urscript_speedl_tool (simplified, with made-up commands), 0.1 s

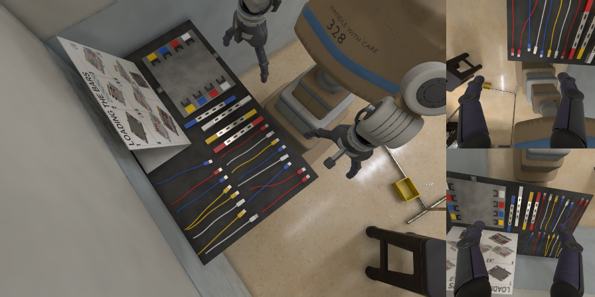R 59 548 379, 0 100 0, 67 0 -75, 126, tips 0 -73 146, 0 72 147. L 280 611 140, 0 100 0, -66 0 75, 126, tips 0 75 146, 0 -74 147. Base. Camera 860, 0 97 25, 100 0 0

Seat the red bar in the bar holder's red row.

right: speedl(in_tool([-0.056, 0.073, 0.177, 0.00, -0.09, 0.09]), a=5)
right: rq_move(39)
right: set_thumb([0.000, 0.000, 0.000])
right: set_index([0.000, 0.000, 0.000])
left: speedl(in_tool([0.000, 0.000, 0.000, 0.00, 0.00, 0.00]), a=5)
left: rq_move(0)
left: set_thumb([0.000, 0.000, 0.000])
left: set_index([0.000, 0.000, 0.000])
set_base([0.000, 0.000, 0.00])
